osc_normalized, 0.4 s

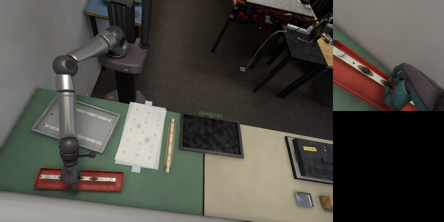R 804 3 909, 4 0 -100, 99 13 4, 6, tips 17 32 107, 18 60 108, 6 45 63, -10 43 56, -22 42 51. Base. Camera 852 314 1922, -48 7 -87, -16 97 16

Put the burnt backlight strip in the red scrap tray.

[0.053, -0.017, -0.263, -0.001, 0.002, -0.014, 1.00, 0.000, 0.000, 0.000, 0.000, 0.000, 0.000, 0.000, 0.000, 0.000, 0.000, 0.000, 0.000, 0.000, 0.000, 0.000, 0.000, 0.000, 0.000]
